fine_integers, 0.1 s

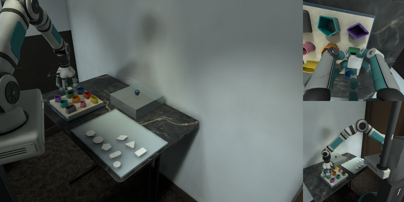R 280 574 836, 0 0 -100, 39 92 0, 38, tips 0 -26 146, 24 -8 146, 17 23 146, -16 22 146, -22 -8 146. Base. Camera 255 -662 1455, 37 77 -51, 91 -41 4
28013,57359,83634,-6218,-30764,20,3829,0,-2586,14604,2352,-778,14585,1730,2279,14628,-1571,2191,14644,-2151,-760,14593,0,0,0

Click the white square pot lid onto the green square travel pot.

27946,57199,83426,-6218,-30767,14,2357,0,-1603,14141,1146,-294,13985,813,985,13930,-581,884,13940,-923,-226,13956,-2,24,-6
